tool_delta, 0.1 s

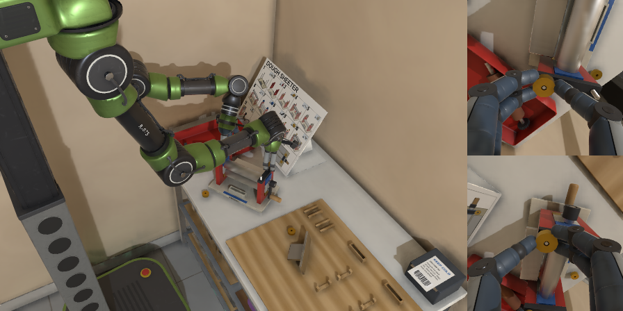R 127 1073 1089, -1 100 -1, -27 -1 -96, 16, tips 0 -17 144, 12 15 145, -12 17 146. L -23 1072 1179, 1 100 1, -42 1 -91, 17, tips 0 18 145, 12 -16 145, -12 -16 146. Base. Camera 1223, 0 69 73, 100 0 0

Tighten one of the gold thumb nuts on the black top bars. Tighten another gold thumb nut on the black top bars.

R499500499502500499502t500498500i500502500m500502500 L500500499499499498502t500501500i500498500m500498500 B500500500
